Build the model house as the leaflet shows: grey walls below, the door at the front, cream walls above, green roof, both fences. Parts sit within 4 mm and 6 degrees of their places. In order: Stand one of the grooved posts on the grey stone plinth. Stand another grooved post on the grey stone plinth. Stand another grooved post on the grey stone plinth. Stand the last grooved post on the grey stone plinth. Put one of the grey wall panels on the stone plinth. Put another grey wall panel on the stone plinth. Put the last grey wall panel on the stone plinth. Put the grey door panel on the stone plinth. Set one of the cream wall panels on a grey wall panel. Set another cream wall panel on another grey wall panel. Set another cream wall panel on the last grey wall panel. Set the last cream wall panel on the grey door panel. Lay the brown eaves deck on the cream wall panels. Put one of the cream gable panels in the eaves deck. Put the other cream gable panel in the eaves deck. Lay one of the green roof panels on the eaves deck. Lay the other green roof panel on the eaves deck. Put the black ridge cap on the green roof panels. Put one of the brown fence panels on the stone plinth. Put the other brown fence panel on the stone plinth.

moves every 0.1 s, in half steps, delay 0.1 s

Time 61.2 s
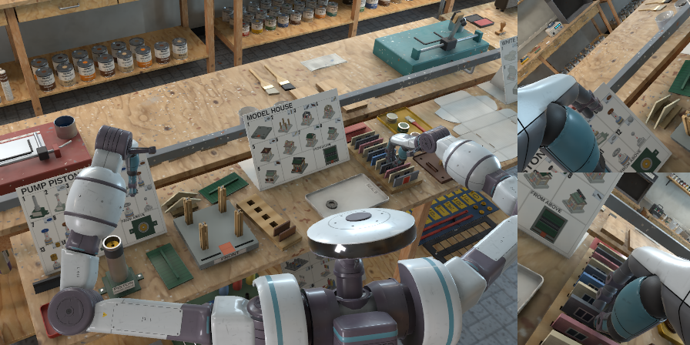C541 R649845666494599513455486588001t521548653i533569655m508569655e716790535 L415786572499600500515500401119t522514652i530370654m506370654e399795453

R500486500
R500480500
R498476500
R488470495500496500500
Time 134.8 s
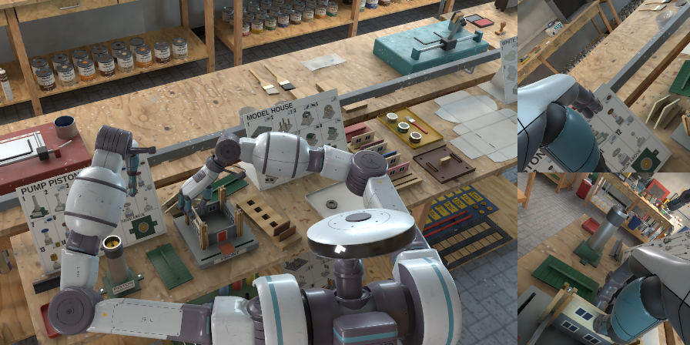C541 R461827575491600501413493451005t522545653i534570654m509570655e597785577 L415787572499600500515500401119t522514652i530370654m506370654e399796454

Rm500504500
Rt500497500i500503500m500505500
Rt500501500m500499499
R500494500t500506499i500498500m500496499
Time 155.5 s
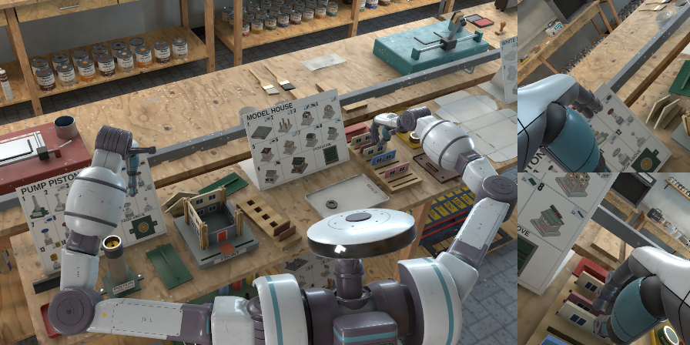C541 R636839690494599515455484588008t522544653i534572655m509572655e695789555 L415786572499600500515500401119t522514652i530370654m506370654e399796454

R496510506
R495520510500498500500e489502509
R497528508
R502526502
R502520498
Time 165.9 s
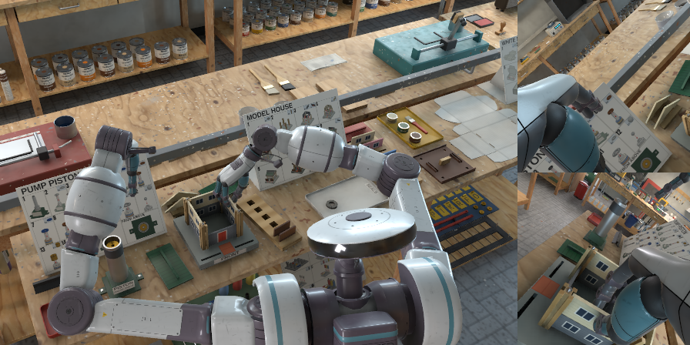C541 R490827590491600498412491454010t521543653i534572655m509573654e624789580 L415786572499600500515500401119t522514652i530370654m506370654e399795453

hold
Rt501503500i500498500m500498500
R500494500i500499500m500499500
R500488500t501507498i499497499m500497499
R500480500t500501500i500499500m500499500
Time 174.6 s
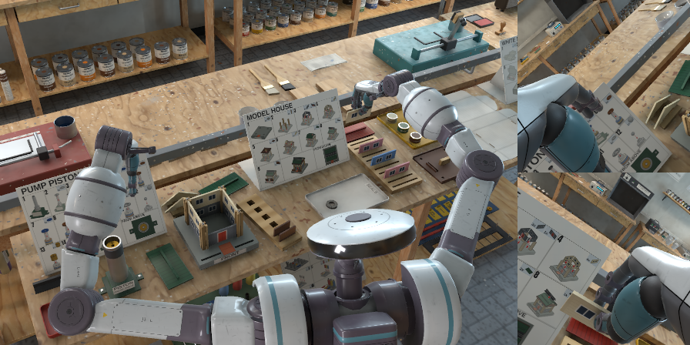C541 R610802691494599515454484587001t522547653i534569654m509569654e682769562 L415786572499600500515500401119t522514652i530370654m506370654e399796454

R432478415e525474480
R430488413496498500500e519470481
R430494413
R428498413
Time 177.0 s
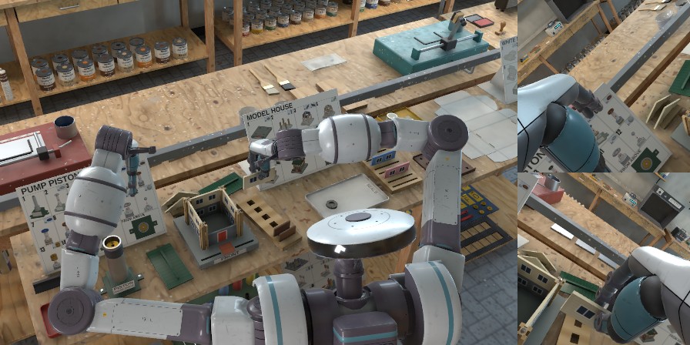C541 R507799587495599510453489587001t521547653i533568655m509569654e638740567 L416787572499600500515500401119t522514652i530370654m506370654e399796454

R413512430e404486501
R415518432498500500500e402492499
R426526441e412498498
R439530452e426502497
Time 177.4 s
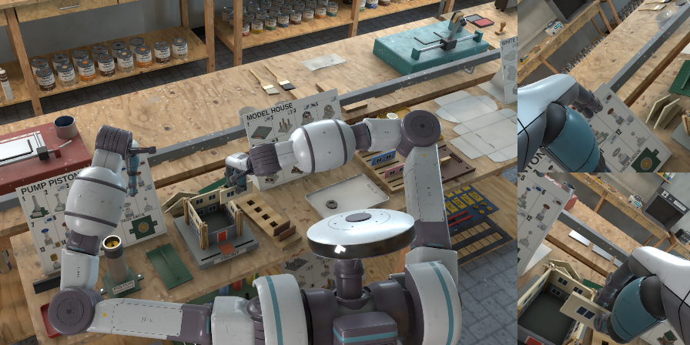C541 R491802575496599510453489588001t521547653i533568655m509569654e618738567 L415787572499600500515500401119t522514652i530370654m506370654e399796454

R460536467e446508500
R477538480
R489530491
R498520498
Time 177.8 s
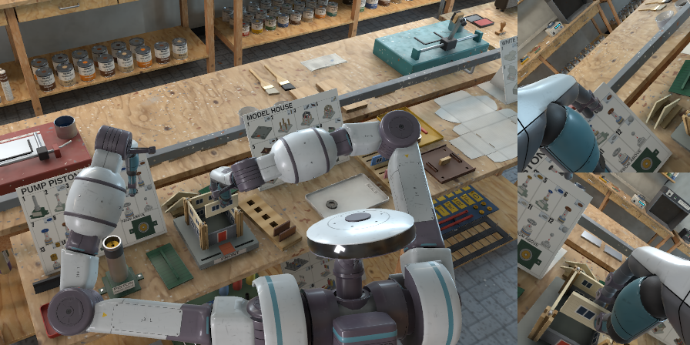C541 R483809568496599510453489587001t521547653i533568655m509569654e609740567 L415786572499600500515500401119t522514652i530370654m506370654e399795454

R500510500
hold
hold
hold
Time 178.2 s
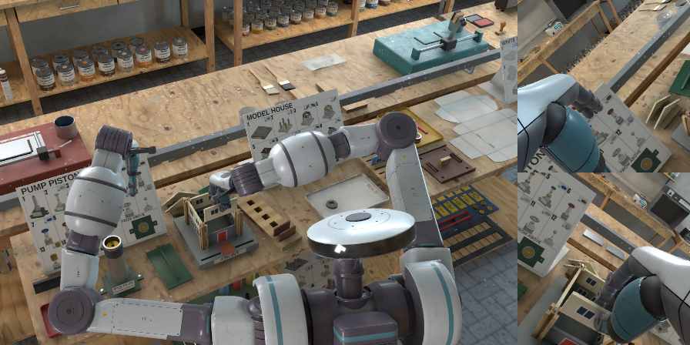C541 R482811568495599510453489587001t521547653i533568655m509569654e609741567 L415786572499600500515500401119t522514652i530370654m506370654e399795454

R502504500
R502508500502502500500
R502510500
R500506498
hold
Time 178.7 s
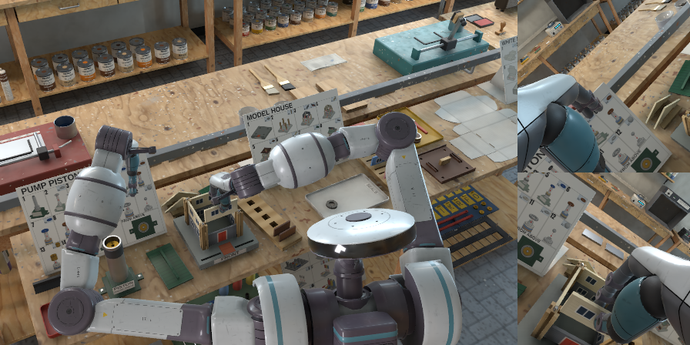C541 R483812568495599511453489588001t521547653i533568655m509569654e609741568 L415787572499600500515500401119t522514652i530370654m506370654e399795454

hold
hold
R500502500
R500504500
R500506500
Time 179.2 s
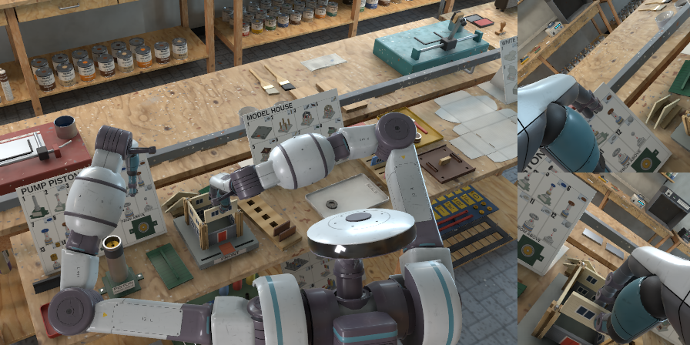C541 R483813568495599511453489588001t521547653i533568655m509569654e609741568 L415786572499600500515500401119t522514652i530370654m506370654e399795454

R500508500
R500508500
R500508500
R500506502
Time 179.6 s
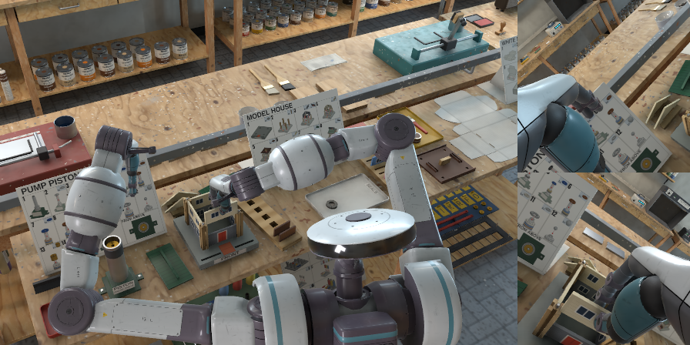C541 R483815568495599511453489588001t521547653i533568655m509569654e608742568 L415786572499600500515500401119t522514652i530370654m506370654e399795454

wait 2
R500500500
hold
R500504500500502500500
R500512500
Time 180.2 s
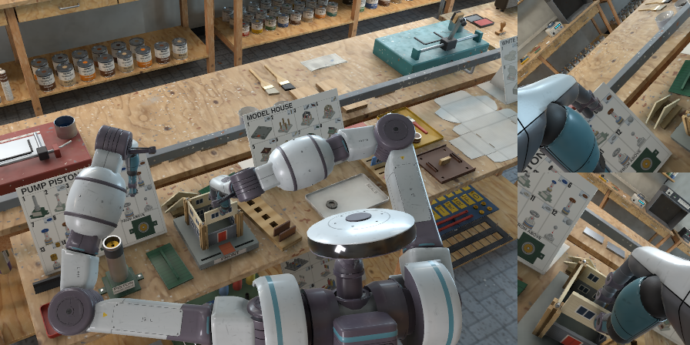C541 R483815568495599511454489588001t521547653i533568655m509569654e608743568 L415786572499600500515500401119t522514652i530370654m506370654e399795454

R500522500e496506502
R500530500500500502500e496512504
R500536500e494514504
R500538500
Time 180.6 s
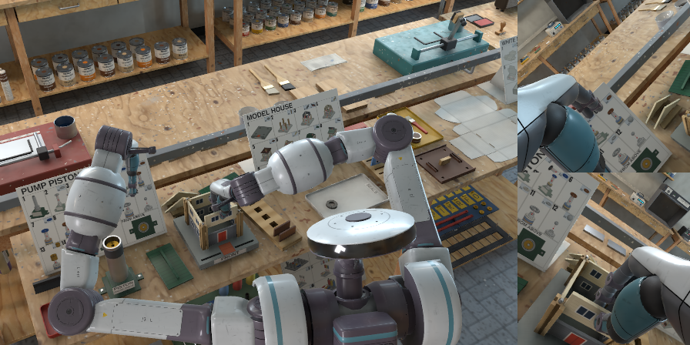C541 R483822568495599511454488588001t521547653i533568655m509569654e607745569 L415787572499600500515500401119t522514652i530370654m506370654e399796454

R500534498
R500526498
R500518500
R500512500
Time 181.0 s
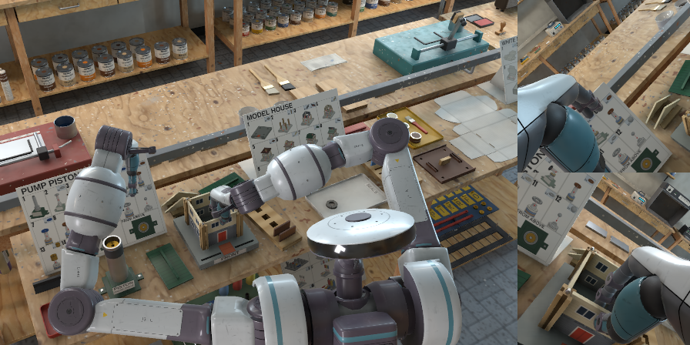C541 R483827568495599511454488588001t521547653i533568655m509569654e606748570 L415786572499600500515500401119t522514652i530370654m506370654e399796454

R500506500
R500502500
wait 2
R500502500t501506499i499497499m500497499
Rt501500500i500499500m500499500
Rt500499500i500501500m500501500
Ri500501500
Rt500500499i500501500m500502500
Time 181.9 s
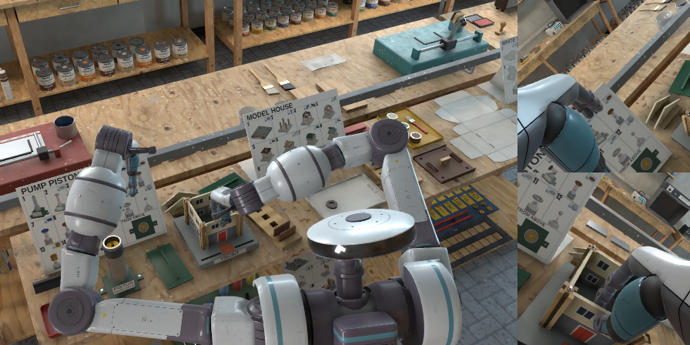C541 R483828568495599511454488588004t521545653i533569655m509570655e606749571 L416786572499600500515500401119t522514652i530370654m506370654e399796454

R500502500t500499500i500502500
Rt500496500i500505500m500505500
Rt500496500m500504500
Ri500504500
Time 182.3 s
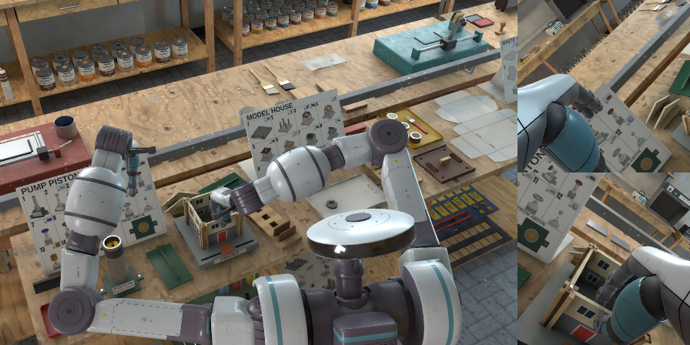C541 R483828568495599511454488588010t521543653i533573655m509573655e606749571 L415786572499600500515500401119t522514652i530370654m506370654e399796454

R500498500
R500490500t500496501i500504500m500504500
R500480502t500493501i500507500m500507500
R500470502t500490501i500509500m500510500e506482494
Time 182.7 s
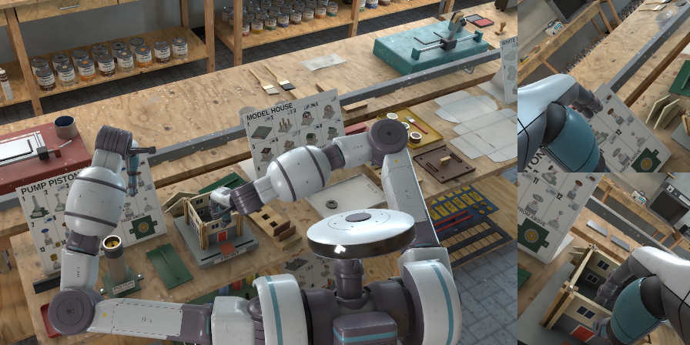C541 R483827568495599511454488588017t521540653i533577655m510577655e606748570 L415787572499600500515500401119t522514652i530370654m506370654e399796454

R506464502t500493500e509476491
R519464507e526478494
R537468517e546486499
R558478530e566492501
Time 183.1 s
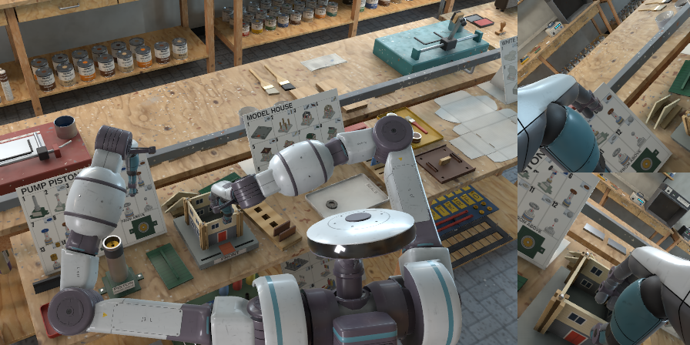C541 R485820569495599511454488588033t521532654i533585655m510586655e612744569 L415787572499600500515500401119t522514652i530370654m506370654e399796454

R575484541t500499500e584500504
R587490546e600504503
R596496549e606508499
R600500551e610512494
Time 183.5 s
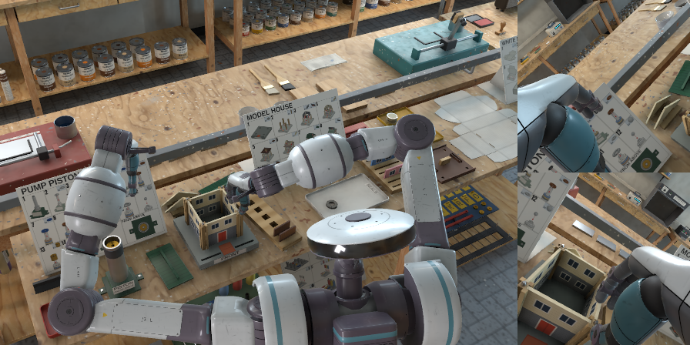C541 R502817578494599511454488588034t521531653i533585655m510586655e632744570 L415786572499600500515500401119t522514652i530370654m506370654e399796454

R598502551e610516490
R598504551e607516485
R598508549498500498500e605518481
R598506549e603520477
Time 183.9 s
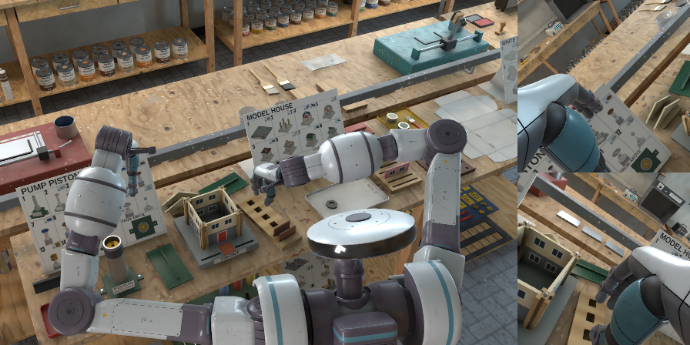C541 R523818589495599511454488588034t521531653i533585655m510586655e655748567 L415787572499600500515500401119t522514652i530370654m506370654e399796454

R598508549e600524473
R600510551e596528469
R600510551e592528466
R598508551e590528462
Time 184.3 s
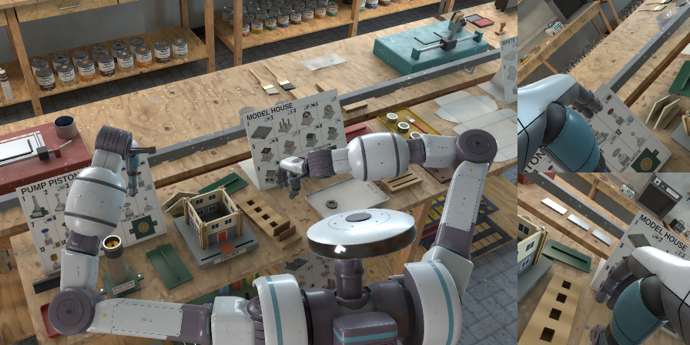C541 R544819599495599510454489588034t521531653i533585655m510586655e677754560 L415786572499600500515500401119t522514652i530370654m506370654e399795453

R598510549e583524458
R598512549e577530459
R596510551e573528457
R598514551498500498500e567528457
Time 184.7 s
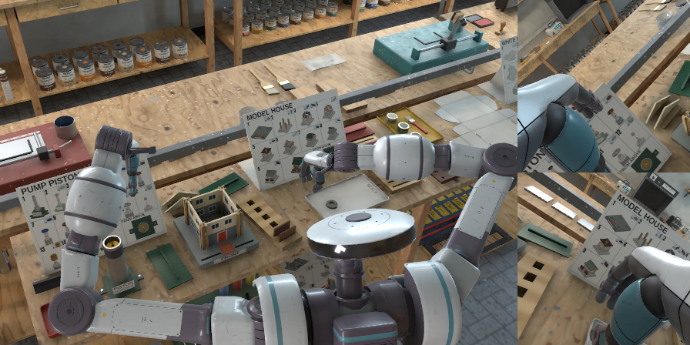C541 R565822610495599510454489588034t521531653i533585655m510586655e694760551 L415786572499600500515500401119t522514652i530370654m506370654e399796453

R598512551e561528458
R598512551e561530456
R598512551e555526456
R598512551e547524459
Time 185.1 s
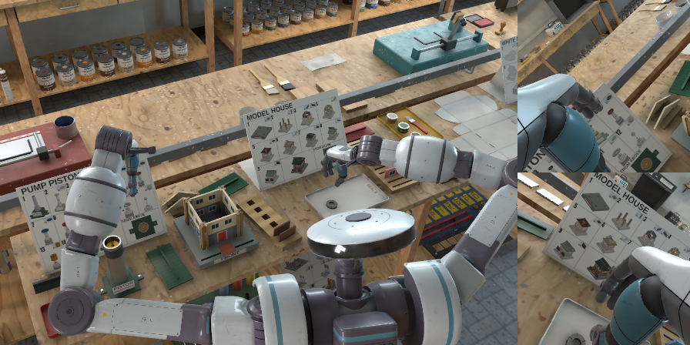C541 R589825622496600509454490588034t521531653i533585655m510586655e706766542 L415786572499600500515500401119t522514652i530370654m506370654e399796454

R598512549e541522461
R598512549e538522463
R596510551500500500500e536524465
R598512551e530524470
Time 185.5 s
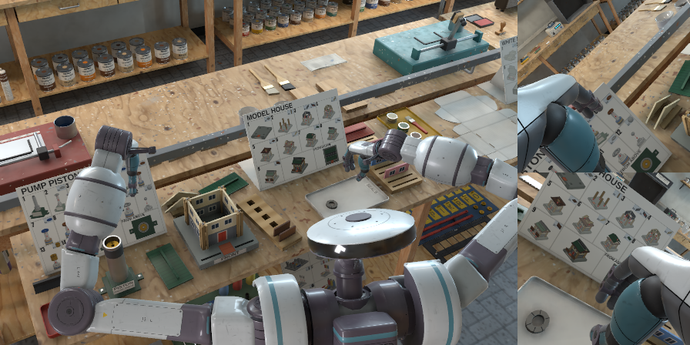C541 R607827631496600509454491588034t521531653i533585655m510586655e715771534 L415786572499600500515500401119t522514652i530370654m506370654e399795453

R598512551e524516472
R598512551
R598512551
R598512551500500498500
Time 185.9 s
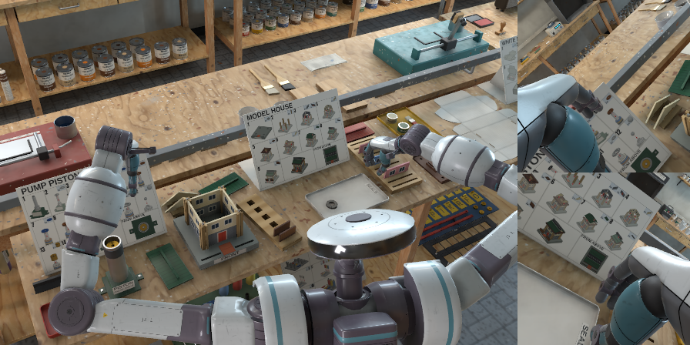C541 R628830642496600508453491588034t521531653i533585655m510586655e719775529 L415787572499600500515500401119t522514652i530370654m506370654e399796454

R598516549e509510489
R598514551e506506494
R598512551e504512498
R598516551e500512502
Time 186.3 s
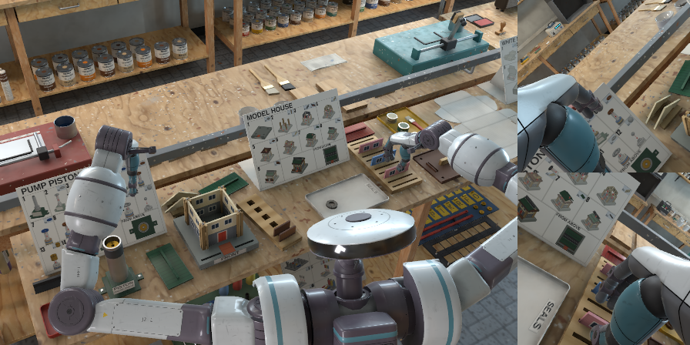C541 R652833653497600507453492588034t521531653i533585655m510586655e721778527 L415786572499600500515500401119t522514652i530370654m506370654e399796454

R598516551
R598514551
R598514551
R598518551500500498500e484512525
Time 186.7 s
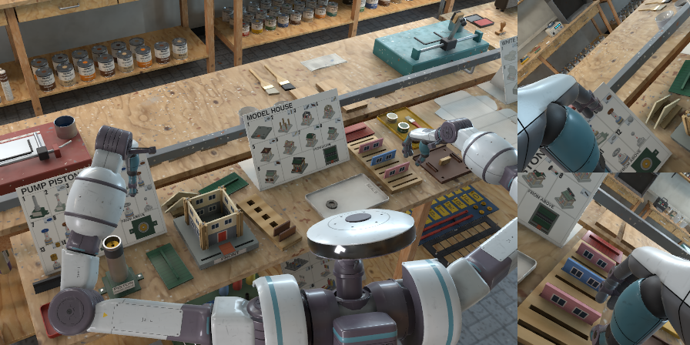C541 R670836663497600507453492588034t521531653i533585655m510586655e720781530 L415786572499600500515500401119t522514652i530370654m506370654e399796454

R598518551e478506530
R596518551
R594520548
R583522542
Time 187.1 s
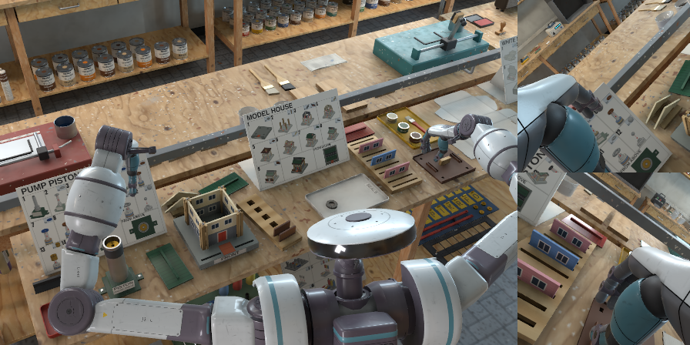C541 R691839673497600507453493588034t521531653i533585655m510586655e714784537 L415787572499600500515500401119t522514652i530370654m506370654e399796454

R569522535
R552522528
R535520520e476506528
R517516509e489500513
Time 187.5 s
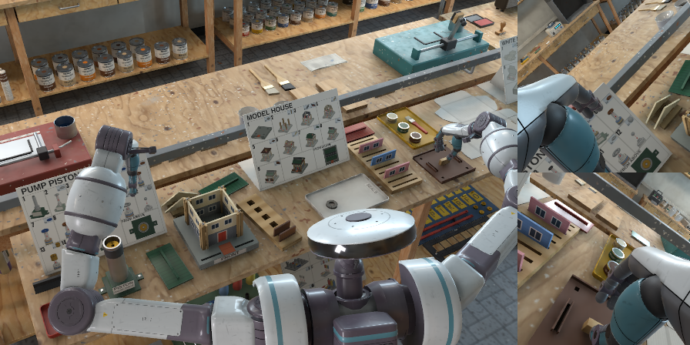C541 R705844680497600506453493588034t521531653i533585655m510586655e708788545 L416786572499600500515500401119t522514652i530370654m506370654e399796454

R506510504
R500504500500500498500
hold
hold
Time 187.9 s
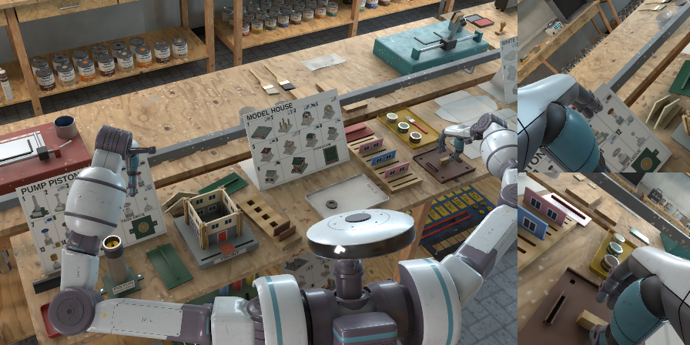C541 R706846681498600507453493588034t521531653i533585655m510586655e707788545 L415786572499600500515500401119t522514652i530370654m506370654e399796454

hold
R500512500t500504500i500496500m500497500
R500526500t500506500i500494500m500494500
R500534500i500494500
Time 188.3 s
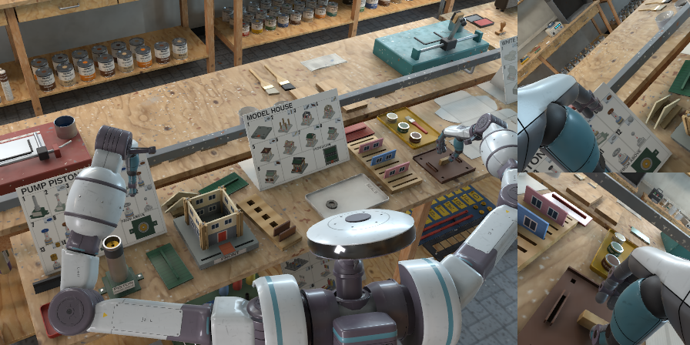C541 R706849681498600506453493588026t521535653i533581655m510582655e707789545 L415786572499600500515500401119t522514652i530370654m506370654e399796454

R502532502t500505500i500494500m500494500
R502522502t500505500i500494500m500494500
R500514500t500505500i500494500m500494500
Rt500505500i500493500m500494500
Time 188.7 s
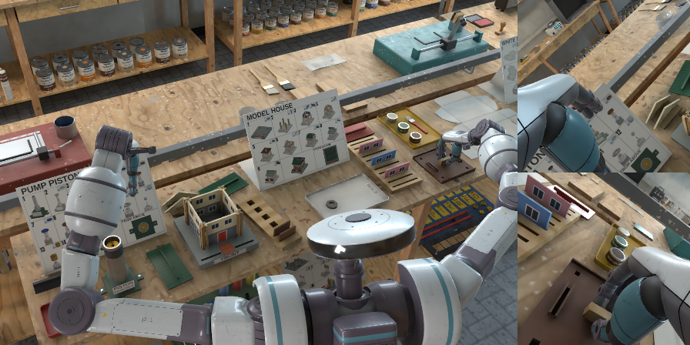C541 R706854681498600506453493588015t521540653i533574655m510575655e707792546 L415787572499600500515500401119t522514652i530370654m506370654e399796454

Rt500505500i500493500m500494500
R500500500t500501499i500497499m499499499
Rt501509497i499495498m499497498
Rt502517494i498492496m499494496
